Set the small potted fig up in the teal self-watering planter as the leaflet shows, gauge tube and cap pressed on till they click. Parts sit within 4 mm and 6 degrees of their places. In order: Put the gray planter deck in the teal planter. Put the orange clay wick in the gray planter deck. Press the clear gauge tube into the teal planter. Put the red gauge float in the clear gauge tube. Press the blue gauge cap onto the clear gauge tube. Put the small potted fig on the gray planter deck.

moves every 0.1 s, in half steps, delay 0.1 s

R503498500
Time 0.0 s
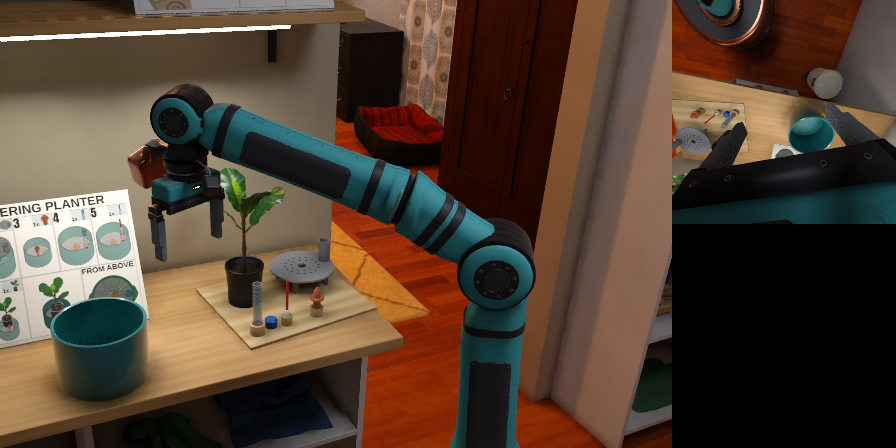C526 R439645530500600500437500423110

E505510
E519535
E537569
E554600
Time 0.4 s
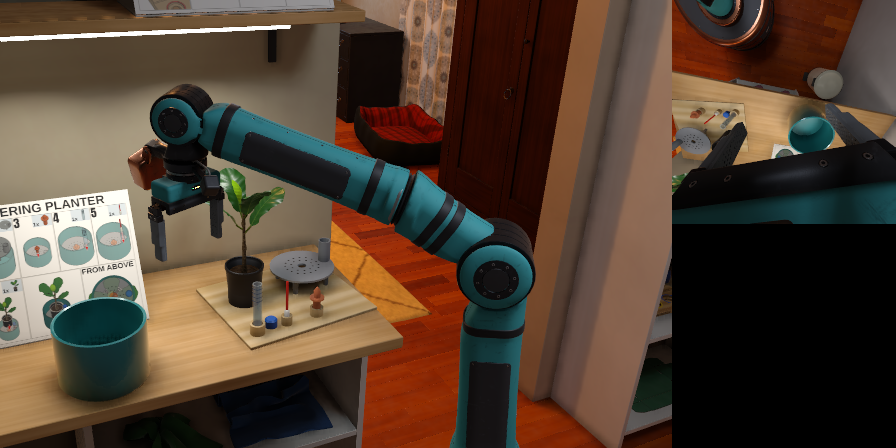C526 R439645530500600500437500423110

E562616
E560612
E548589
E529554
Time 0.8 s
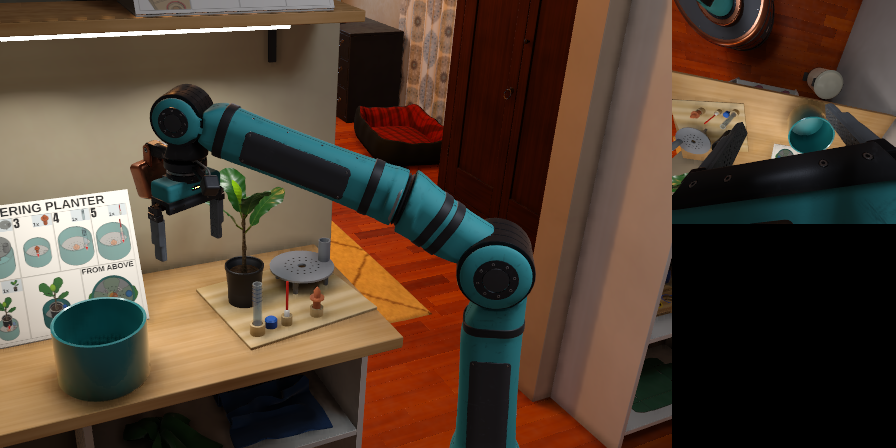C526 R439645530500600500437500423110

hold
hold
hold
hold
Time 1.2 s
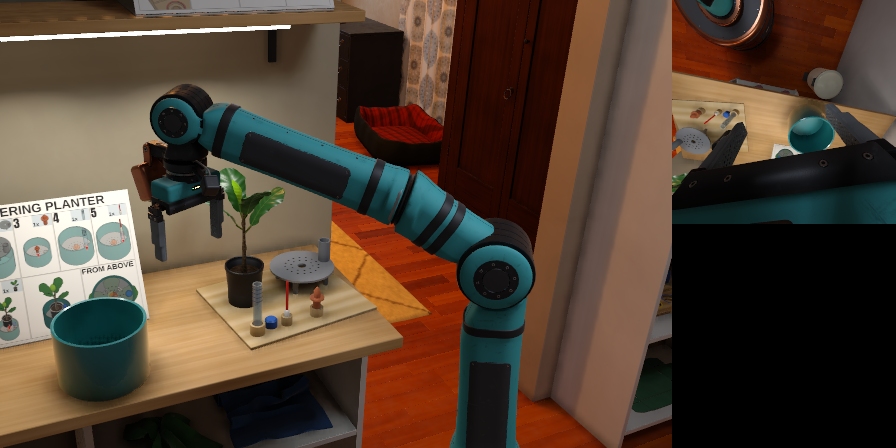C526 R439645530500600500437500423110

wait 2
R517504517500508500460
R532514536500516500460
R554526565500528500460
R571538584500538500473
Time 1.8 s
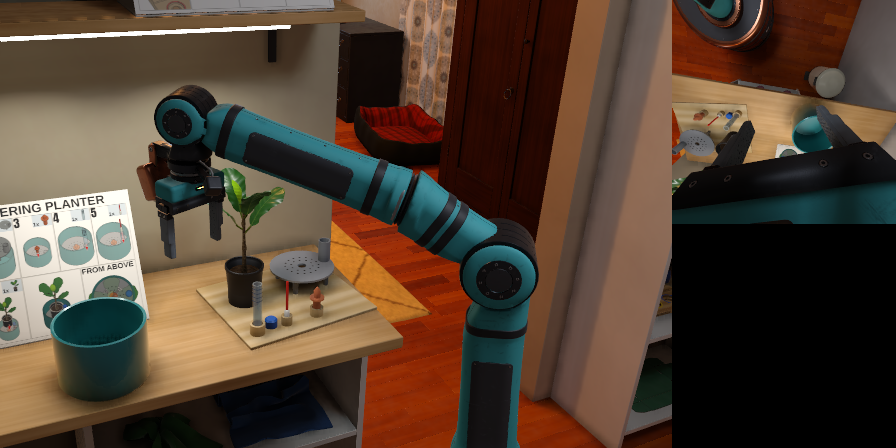C526 R441646533500600500433500426076

R579544599500544500500
R585548604501548501500
R588550609502550501500
R590550610502550501500
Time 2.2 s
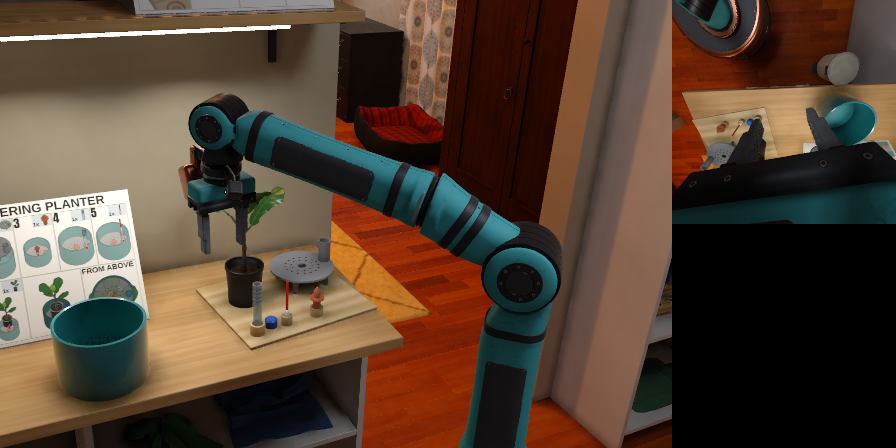C526 R452653547500600499418500443060

R590550611500550500500
R589550611501550498500
R589550611503550499500
R589550612503550499500
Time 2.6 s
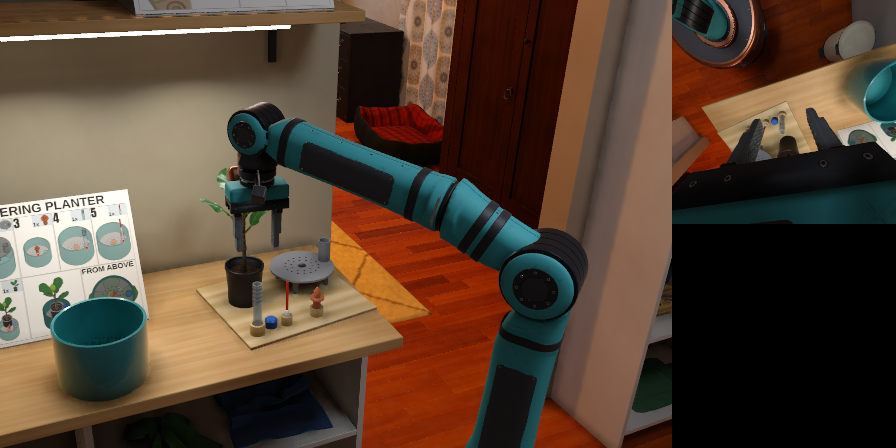C526 R466661564500600499406499467060

R591550611503550499500
R590552611502550499500
R590552611502550498500
R589550610502550498500
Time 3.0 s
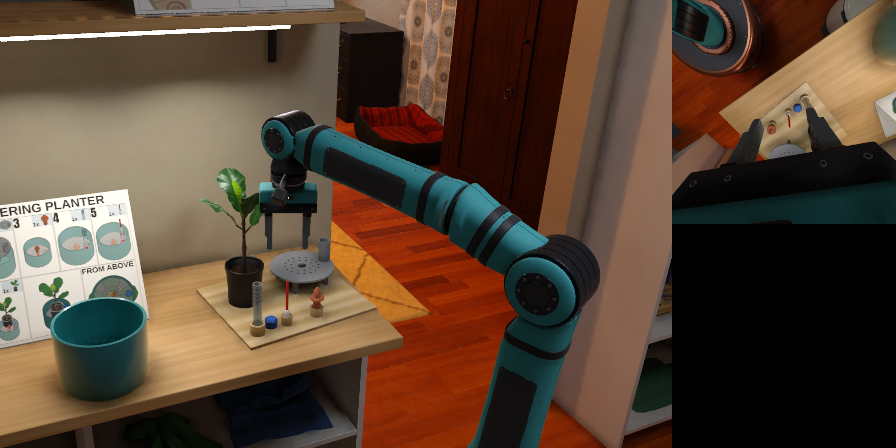C526 R479669582500600499400500493060

R588550612502552500500
R587550612502552500500
R581548615502552500500
R572548618502550498500
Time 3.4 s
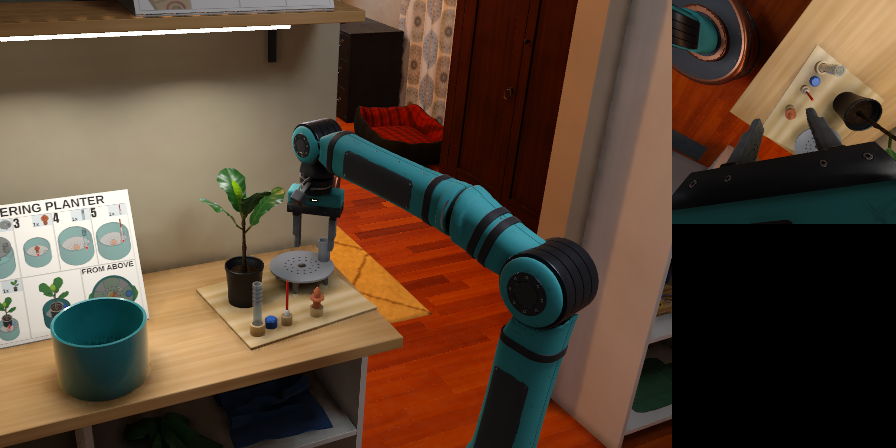C526 R492677599499600499402499520060

R558544624501550498500
R544542629501550497500
R530538632502552499500
R517536636502552499500
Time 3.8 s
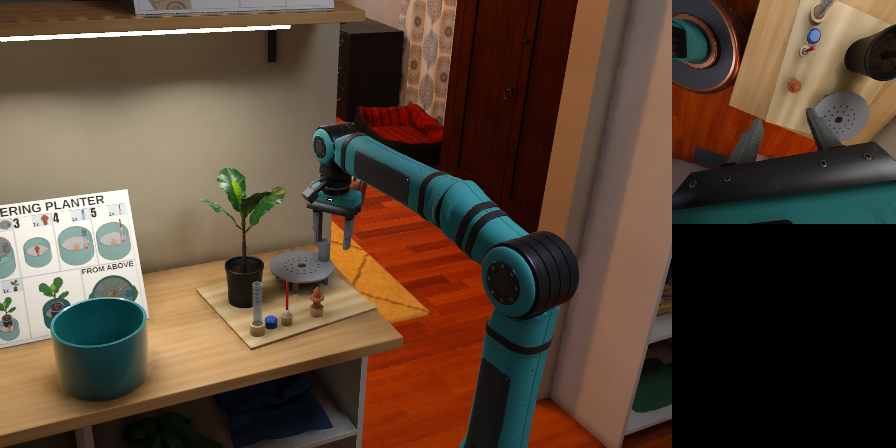C526 R500684617499600499411500545060

R502534640502550499500
R491530644502550499500
R482532643502548499500
R478536637502546499500
